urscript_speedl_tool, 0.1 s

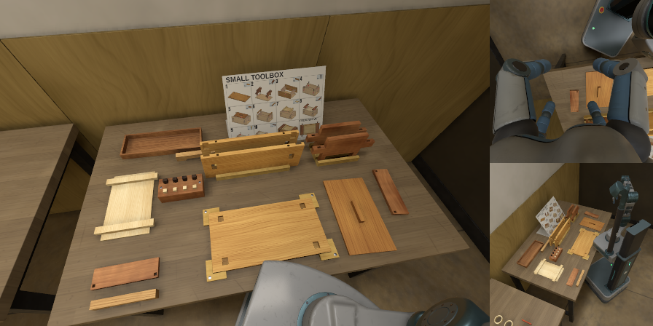R 573 429 95, 1 100 -1, -71 1 71, 104, tips 0 -60 158, 63 0 158, 0 63 158, -63 0 158. Base. Head 22 54. Camera 1543, 0 81 59, 100 0 0

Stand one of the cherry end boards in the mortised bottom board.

speedl(in_tool([-0.072, 0.208, 0.056, -0.04, -0.05, 0.65]), a=5)
rq_move(122)
set_thumb([0.000, 0.030, 0.001])
set_index([-0.032, 0.000, 0.000])
set_middle([0.000, -0.032, 0.000])
set_ring([0.032, 0.000, 0.000])
set_base([0.000, 0.000, 0.00])
set_head([0.00, 0.00])
